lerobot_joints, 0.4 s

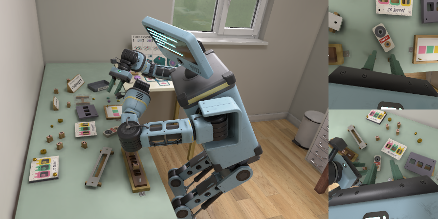R joints 97 51 -43 123 -96 81 9, 502 -157 202, 39 54 -75, 82 -57 1, 38. L joints 108 3 -77 109 -122 106 97, 437 -70 84, 36 -6 -93, -1 -100 6, 38. Torso joints 340. Base. Camera 410 1089 803, -13 -86 -48, -99 10 10
{"right_j1.pos": 97.0, "right_j2.pos": 50.9, "right_j3.pos": -42.5, "right_j4.pos": 123.4, "right_j5.pos": -96.3, "right_j6.pos": 80.5, "right_j7.pos": 9.4, "right_grip.pos": 34, "left_j1.pos": 107.9, "left_j2.pos": 2.6, "left_j3.pos": -77.1, "left_j4.pos": 108.9, "left_j5.pos": -122.0, "left_j6.pos": 106.3, "left_j7.pos": 97.0, "left_grip.pos": 34, "t1.pos": 339.8, "forward.pos": 0.0, "left.pos": 0.0, "turn_left.pos": 0.0}

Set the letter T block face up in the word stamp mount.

{"right_j1.pos": 94.5, "right_j2.pos": 58.8, "right_j3.pos": -38.0, "right_j4.pos": 120.9, "right_j5.pos": -95.8, "right_j6.pos": 77.4, "right_j7.pos": 9.6, "right_grip.pos": 34, "left_j1.pos": 116.1, "left_j2.pos": -8.7, "left_j3.pos": -87.8, "left_j4.pos": 95.9, "left_j5.pos": -113.4, "left_j6.pos": 102.4, "left_j7.pos": 115.3, "left_grip.pos": 34, "t1.pos": 340.4, "forward.pos": 0.0, "left.pos": 0.0, "turn_left.pos": 0.0}
